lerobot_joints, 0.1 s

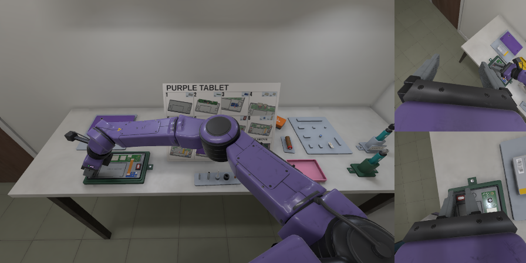R joints 88 -1 78 57 88 52 -24, 606 158 46, 23 51 -83, 90 -43 -1, 25. L joints 153 88 66 121 45 116 5, 460 410 353, 62 16 -77, 24 -97 0, 94. Torso joints 685. Base. Head -26 46. Camera 123 -35 602, 63 -30 -72, -43 -90 0
{"right_j1.pos": 87.9, "right_j2.pos": -1.3, "right_j3.pos": 77.6, "right_j4.pos": 56.8, "right_j5.pos": 87.6, "right_j6.pos": 52.4, "right_j7.pos": -23.7, "right_grip.pos": 27, "left_j1.pos": 152.9, "left_j2.pos": 87.7, "left_j3.pos": 65.9, "left_j4.pos": 120.9, "left_j5.pos": 44.5, "left_j6.pos": 115.8, "left_j7.pos": 5.0, "left_grip.pos": 100, "t1.pos": 684.5, "forward.pos": 0.0, "left.pos": 0.0, "turn_left.pos": 0.0, "pan.pos": -25.7, "tilt.pos": 45.8}

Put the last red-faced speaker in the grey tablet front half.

{"right_j1.pos": 85.2, "right_j2.pos": -2.6, "right_j3.pos": 80.0, "right_j4.pos": 51.6, "right_j5.pos": 91.5, "right_j6.pos": 55.0, "right_j7.pos": -29.9, "right_grip.pos": 22, "left_j1.pos": 152.9, "left_j2.pos": 87.7, "left_j3.pos": 65.9, "left_j4.pos": 120.9, "left_j5.pos": 44.5, "left_j6.pos": 115.8, "left_j7.pos": 5.0, "left_grip.pos": 100, "t1.pos": 684.5, "forward.pos": 0.0, "left.pos": 0.0, "turn_left.pos": 0.0, "pan.pos": -25.7, "tilt.pos": 45.8}
